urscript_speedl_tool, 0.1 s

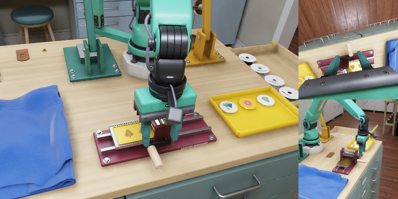R 50 426 422, 0 100 0, -95 0 -33, 54. Camera 549, 4 61 79, 100 -6 0

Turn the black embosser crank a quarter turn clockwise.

speedl(in_tool([0.000, 0.000, -0.102, -0.01, 0.03, 0.00]), a=5)
rq_move(60)
